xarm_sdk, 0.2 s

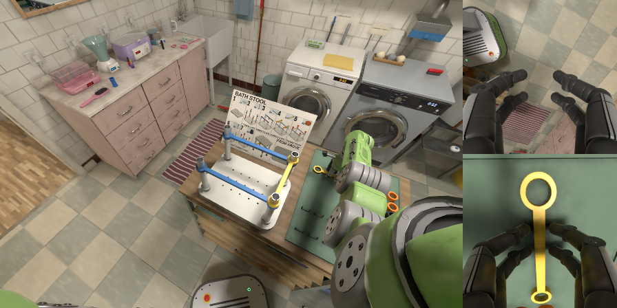R 514 -581 26, 6 -4 -100, 79 -61 7, 25, tips 18 -20 146, 18 20 147, -18 20 147, -18 -20 146. L 163 584 162, 0 0 -100, 26 97 0, 34, tips 18 25 146, 18 -25 146, -18 -25 147, -18 25 147. Base. Head -9 52. Camera 107 -13 821, 61 -10 -79, -17 -99 0
right.set_servo_cartesian([514.2, -581.4, 25.6, 176.1, -0.4, 52.6])
right.set_gripper_position(165)
right.move_thumb(18.4, -20.3, 146.4)
right.move_index(18.4, 20.2, 146.6)
right.move_middle(-18.4, 20.3, 146.6)
right.move_ring(-18.4, -20.1, 146.4)
left.set_servo_cartesian([163.1, 583.8, 162.3, 179.9, -0.3, 165.1])
left.set_gripper_position(231)
left.move_thumb(18.2, 25.1, 146.5)
left.move_index(18.4, -25.2, 146.4)
left.move_middle(-18.4, -25.0, 146.5)
left.move_ring(-18.4, 25.0, 146.5)
base.move(0.0, 0.0, 0.0)
head.move(-9.5, 52.1)

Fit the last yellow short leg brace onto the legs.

right.set_servo_cartesian([514.4, -581.6, 22.0, 175.8, -0.4, 52.6])
right.move_thumb(18.4, -20.4, 146.3)
right.move_index(18.4, 20.3, 146.5)
right.move_middle(-18.4, 20.4, 146.5)
right.move_ring(-18.4, -19.8, 146.4)
left.set_servo_cartesian([162.9, 584.1, 162.1, 179.9, -0.3, 165.1])
left.set_gripper_position(233)
left.move_thumb(18.2, 25.3, 146.5)
left.move_index(18.4, -25.5, 146.5)
left.move_middle(-18.4, -24.7, 146.6)
left.move_ring(-18.4, 24.6, 146.6)
base.move(0.1, 0.1, 0.0)
